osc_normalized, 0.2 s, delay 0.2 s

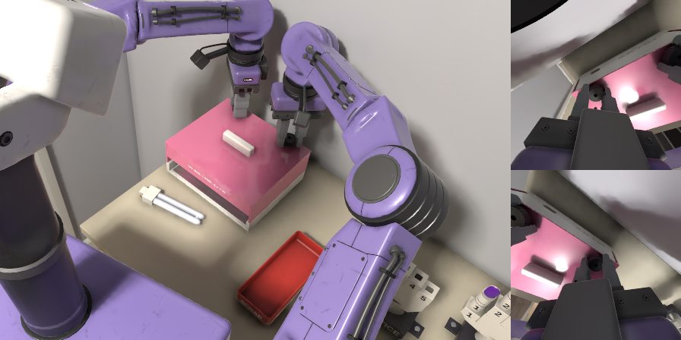R 575 -63 106, 0 0 -100, 55 -83 0, 26. L 603 65 106, 0 0 -100, -79 -61 0, 26. Base. Camera -64 -229 749, 62 22 -75, 45 -89 11

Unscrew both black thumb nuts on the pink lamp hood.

[0.003, -0.003, 0.001, 0.005, 0.004, 0.681, 0.63, -0.002, -0.002, 0.001, -0.001, 0.002, 0.680, 0.64, 0.000, 0.000, 0.000]
